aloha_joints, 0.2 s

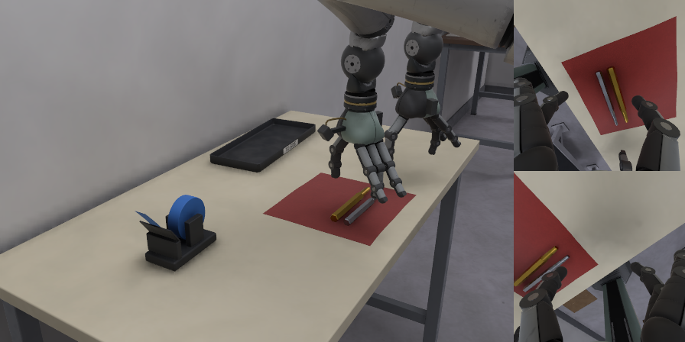R joints 114 29 -127 114 -60 9 -75, 477 -158 91, 1 -1 -100, -42 -91 0, 97, tips 0 -60 146, 23 102 129, 0 55 147, -23 102 129. L joints 106 18 -115 106 -67 9 -19, 480 62 92, 0 0 -100, 96 -27 0, 98, tips 0 60 145, 23 -99 132, 0 -55 146, -23 -99 133. Torso joints 711. Base. Camera -31 864 510, 64 -66 -39, -72 -69 -2
[1.850, 0.312, -2.002, 1.851, -1.174, 0.159, -0.326, 0.77, 0.000, 0.060, 0.145, 0.023, -0.099, 0.132, 0.000, -0.055, 0.146, -0.023, -0.099, 0.133, 1.989, 0.511, -2.212, 1.991, -1.046, 0.155, -1.301, 0.77, 0.000, -0.060, 0.146, 0.023, 0.102, 0.129, 0.000, 0.055, 0.147, -0.023, 0.102, 0.129, 0.711, 0.000, 0.000, 0.000]

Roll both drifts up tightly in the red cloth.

[1.858, 0.321, -2.019, 1.883, -1.158, 0.151, -0.466, 0.65, 0.000, 0.054, 0.145, 0.023, -0.102, 0.129, 0.000, -0.044, 0.146, -0.023, -0.102, 0.129, 1.982, 0.490, -2.211, 1.992, -1.037, 0.151, -1.357, 0.65, 0.000, -0.054, 0.146, 0.023, 0.102, 0.129, 0.000, 0.044, 0.147, -0.023, 0.103, 0.129, 0.711, 0.000, 0.000, 0.000]
